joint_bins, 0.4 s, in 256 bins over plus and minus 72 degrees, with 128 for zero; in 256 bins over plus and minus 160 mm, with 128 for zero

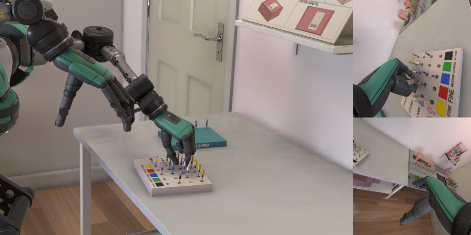R joints 69 130 -32 123 119 -65 9, 370 -418 293, 0 0 -100, 100 0 0, 96, tips 15 -12 123, 21 106 124, 4 106 125, -13 107 122, -28 104 102. L joints 105 37 -101 109 47 -57 52, 569 27 43, 17 11 -98, -84 54 -9, 4, tips 15 -33 124, 16 -61 125, 7 -44 74, -10 -40 66, -21 -39 59. Torso joints 160. Camera 438 -1421 614, 8 95 -30, 100 -7 4

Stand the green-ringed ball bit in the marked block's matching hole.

128 128 128 128 128 128 128 255 128 128 128 128 128 128 128 128 128 128 128 128 128 128 128 134 137 132 133 140 130 115 13 128 128 128 128 128 128 128 128 128 128 128 128 128 128 128 128
